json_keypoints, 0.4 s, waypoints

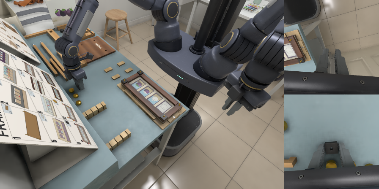R 571 -254 14, 0 0 -100, -8 100 0, 30. L 305 329 215, 1 0 -100, 35 94 0, 13. Base. Camera 742 344 634, -47 -44 -77, -74 67 7
{"right": {"points": [571.8, -254.4, 134.2, 573.5, -278.8, 14.1, 569.3, -229.4, 14.3]}, "left": {"points": [303.7, 328.7, 335.4, 310.5, 343.9, 215.4, 299.2, 313.4, 215.3]}, "base": [0.0, 0.0, 0.000]}

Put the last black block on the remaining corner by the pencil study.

{"right": {"points": [571.6, -254.0, 138.2, 572.8, -270.9, 18.2, 570.1, -237.2, 18.2]}, "left": {"points": [303.7, 329.0, 335.2, 310.5, 344.2, 215.3, 299.2, 313.7, 215.2]}, "base": [-0.1, 0.1, 0.000]}
